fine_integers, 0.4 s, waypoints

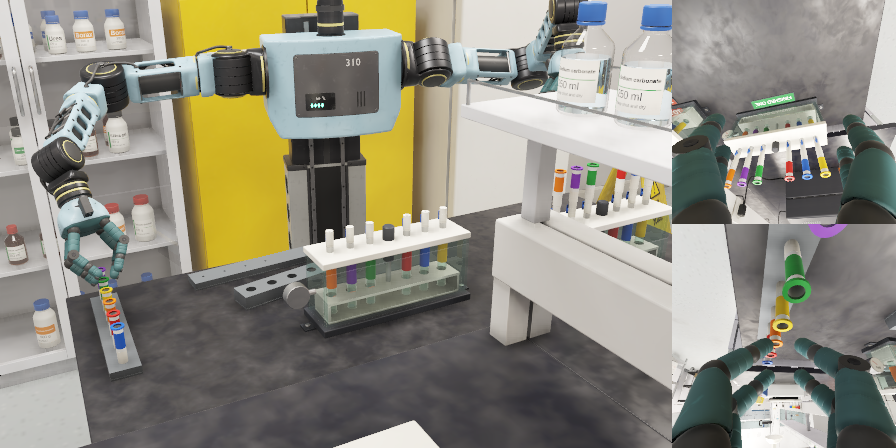R 526 -491 122, 56 32 -77, -48 88 2, 20, tips 19 -18 131, 19 18 131, -19 18 131, -19 -18 131. L 340 460 293, 26 0 -97, 0 100 0, 112, tips 19 66 131, 19 -66 131, -19 -66 131, -19 66 131. Base. Camera 1608 -273 615, -91 16 -38, 18 98 -3
52600,-49071,12187,-6023,23850,2420,1978,1885,-1781,13056,1857,1816,13136,-1857,1810,13071,-1857,-1785,13080,34028,46041,29295,-11,28787,4,11170,1857,6611,13104,1857,-6608,13104,-1857,-6608,13104,-1857,6614,13101,0,0,0

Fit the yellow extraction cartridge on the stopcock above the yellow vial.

52688,-49081,8758,-5997,23816,2474,2693,1885,-2174,13055,1857,2213,13036,-1857,2204,13071,-1857,-2180,13080,34031,46029,29302,-12,28784,-4,11170,1857,6611,13104,1857,-6609,13104,-1857,-6608,13104,-1857,6614,13101,-18,-14,1
